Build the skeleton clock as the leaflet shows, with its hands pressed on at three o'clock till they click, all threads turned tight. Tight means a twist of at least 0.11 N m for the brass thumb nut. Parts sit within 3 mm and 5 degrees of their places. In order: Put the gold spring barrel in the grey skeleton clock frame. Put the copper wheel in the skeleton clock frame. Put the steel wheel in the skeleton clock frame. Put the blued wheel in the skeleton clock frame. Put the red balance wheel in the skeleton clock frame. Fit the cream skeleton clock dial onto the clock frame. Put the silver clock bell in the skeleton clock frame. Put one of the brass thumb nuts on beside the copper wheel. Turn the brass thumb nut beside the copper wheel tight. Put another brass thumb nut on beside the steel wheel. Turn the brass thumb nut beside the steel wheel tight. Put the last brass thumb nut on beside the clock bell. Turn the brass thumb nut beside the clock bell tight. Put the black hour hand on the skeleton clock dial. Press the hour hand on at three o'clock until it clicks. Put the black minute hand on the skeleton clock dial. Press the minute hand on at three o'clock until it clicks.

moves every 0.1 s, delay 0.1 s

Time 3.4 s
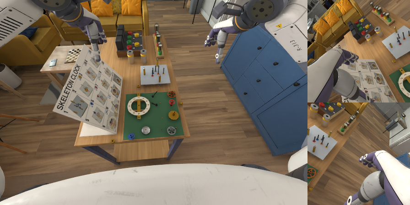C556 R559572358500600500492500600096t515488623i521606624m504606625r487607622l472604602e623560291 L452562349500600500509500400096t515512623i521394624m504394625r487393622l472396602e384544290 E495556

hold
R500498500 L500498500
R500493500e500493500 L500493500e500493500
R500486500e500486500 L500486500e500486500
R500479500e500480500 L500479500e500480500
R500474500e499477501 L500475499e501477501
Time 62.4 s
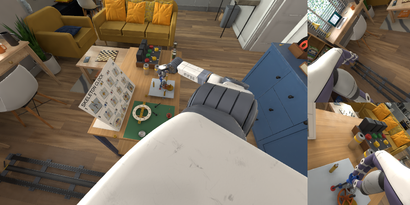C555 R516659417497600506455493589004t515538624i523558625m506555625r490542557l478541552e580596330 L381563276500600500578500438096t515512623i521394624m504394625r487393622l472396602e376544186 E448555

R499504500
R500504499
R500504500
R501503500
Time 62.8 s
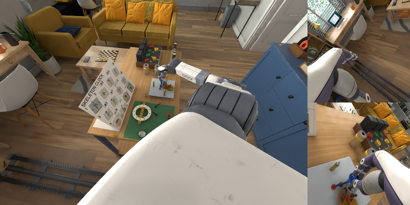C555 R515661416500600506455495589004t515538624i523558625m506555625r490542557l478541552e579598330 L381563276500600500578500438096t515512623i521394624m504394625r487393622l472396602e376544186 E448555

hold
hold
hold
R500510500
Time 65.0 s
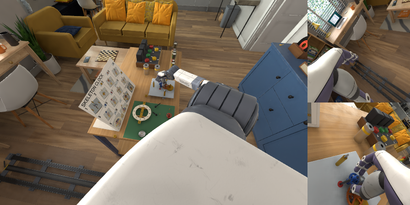C555 R515674416500600506455495589037t515522625i523573626m506573626r490542559l478541554e574603329 L381563276500600500578500438096t515512623i521394624m504394625r487393622l472396602e376544186 E448555

Rr500501503l500500503
Rr500500502l500500502
Rl500500502
hold
Rr500499501
R500499500
R500493500500499500500r500499501
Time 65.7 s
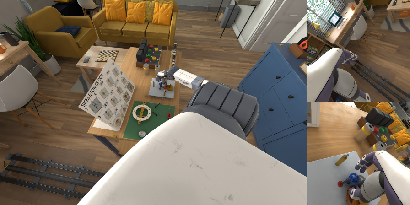C555 R515674416500600506455495589046t515516624i523577626m506577625r490541565l478539559e574603329 L381563276500600500578500438096t515512623i521394624m504394625r487393622l472396602e376544186 E448555

R500482500500498500500
R501474495500494500500r500500501
R502474486499488500500
R504480478499482499500
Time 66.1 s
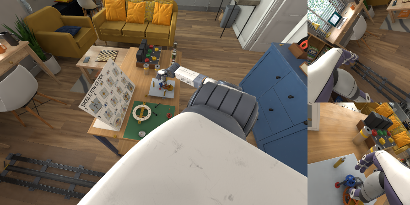C555 R516668416500600506452495588046t515516624i523577626m506577625r490540566l478539559e577599330 L381563276500600500578500438096t515512623i521394624m504394625r487393622l472396602e376544186 E448555

R504486473499481499500
R504490470499481499500
R504493468499481499500
R505495469499480500500
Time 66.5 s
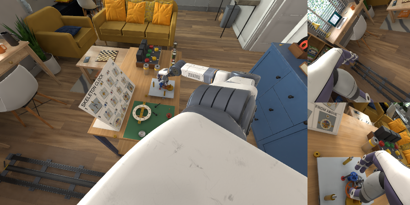C555 R517661406500600505431496573046t515516624i523577626m506577625r490540566l478539559e587586330 L380563276500600500578500438096t515512623i521394624m504394625r487393622l472396602e376544186 E448555

R505497468499480500500
R505498469499481499500
R505499469499481499500
R506499468499481499500
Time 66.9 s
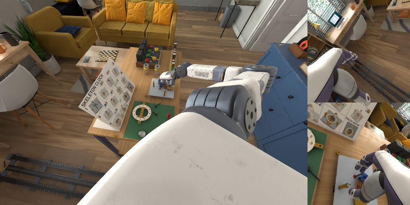C555 R519659393500600505414497552046t515516624i523577626m506577625r490540566l478539559e594578328 L381563276500600500578500438096t515512623i521394624m504394625r487393622l472396602e376544186 E448555

R506500468498481500500
R505500468499480500500
R505501469499480500500
R505502468499481499500
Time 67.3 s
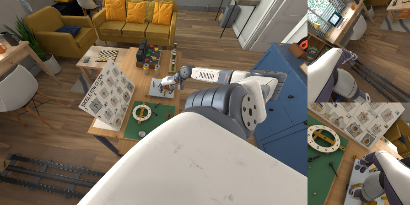C555 R521659380499600503404498527046t515516624i523577626m506577625r490540566l478539559e598580321 L381563276500600500578500438096t515512623i521394624m504394625r487393622l472396602e376544186 E448555

R505502469499481499500
R506503469499481499500e504512484
R505505469499481500500e503514484
R505507469499481500500
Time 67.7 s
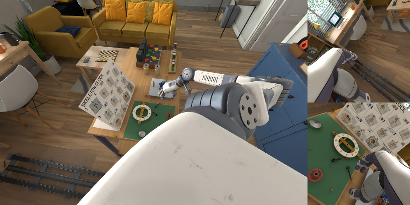C555 R523660367500600502400500500046t515516624i523577626m506577625r490540566l478539559e601582315 L381563276500600500578500438096t515512623i521394624m504394625r487393622l472396602e376544186 E448555

R505509470499481500500
R505512471499481500500
R504516473499481500500
R504520478499481499500
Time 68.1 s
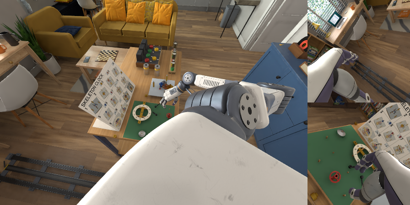C555 R525663355499600501404499473046t515516624i523577626m506577625r490540566l478539559e601585311 L380562276500600500578500438096t515512623i521394624m504394625r487393622l472396602e376544186 E448555

R503524485499481499500
R502521492499485500500
R500511497
hold
